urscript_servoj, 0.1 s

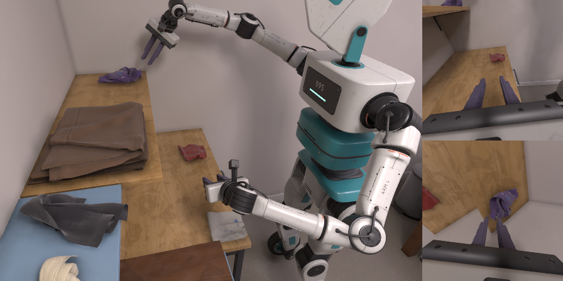R joints 120 35 -113 47 -90 75 -49, 705 -444 1213, 51 -27 -82, 70 -43 57, 24. L joints 35 35 -36 88 -81 64 -62, 514 58 936, 12 -87 -47, -99 -14 0, 41. Torso joints 402. Base. Camera 677 756 1575, -18 -81 -55, -98 20 3
servoj([2.0876, 0.6066, -1.9641, 0.8125, -1.5793, 1.3092, -0.8631]) # right
rq_move(207) # right
servoj([0.6109, 0.6133, -0.6290, 1.5413, -1.4159, 1.1226, -1.0846]) # left
rq_move(174) # left
set_torso([0.402])
set_base([0.000, 0.000, 0.0000])

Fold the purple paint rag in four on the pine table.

servoj([2.0838, 0.6324, -1.9422, 0.8320, -1.5641, 1.2820, -0.7680]) # right
servoj([0.6112, 0.6132, -0.6294, 1.5417, -1.4166, 1.1225, -1.0838]) # left
